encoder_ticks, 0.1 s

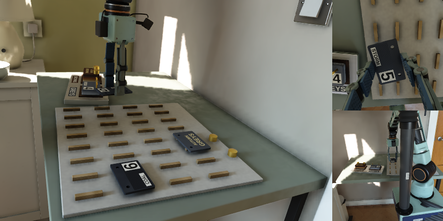R joints -42 17 -35 108 12 59 -1, 459 96 92, 0 0 -100, 7 -100 0, 55. Torso joints 261. Base. Camera 195 -588 319, 50 78 -37, 86 -50 11
1572,2245,1655,3271,2180,2714,2032,55,261,0,0,2048

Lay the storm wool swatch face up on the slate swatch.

1575,2248,1726,3253,2162,2718,1848,49,261,0,0,2048
